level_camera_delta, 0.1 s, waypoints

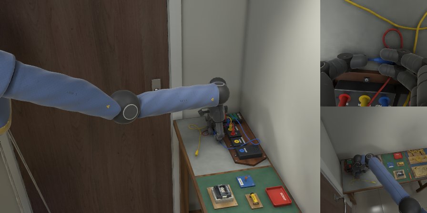R 212 1088 1430, 0 100 0, -20 0 98, 20, tips 0 -22 159, 15 20 160, -15 20 160. Base. Camera 1092, -2 54 84, 100 4 0

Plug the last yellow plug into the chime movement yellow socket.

R499501490499499499501t500500500i500500499m500500500 B499500500
